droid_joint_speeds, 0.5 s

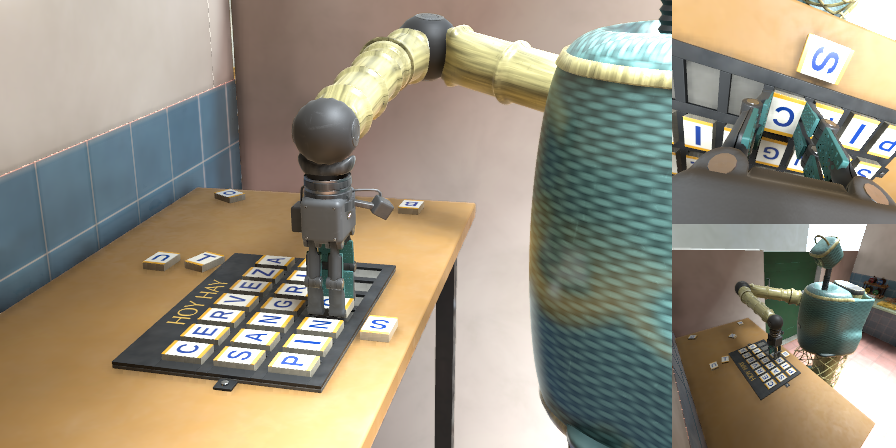R joints 100 9 87 123 97 84 -91, 426 184 33, 0 -1 -100, -41 91 -1, 39. Torso joints 545. Base. Camera -321 1038 508, 62 -72 -31, -76 -65 -3

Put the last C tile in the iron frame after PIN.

[-0.01, 0.00, -0.02, 0.01, -0.03, -0.02, 0.01, 0.71, 0.000, 0.000, 0.000, 0.000]
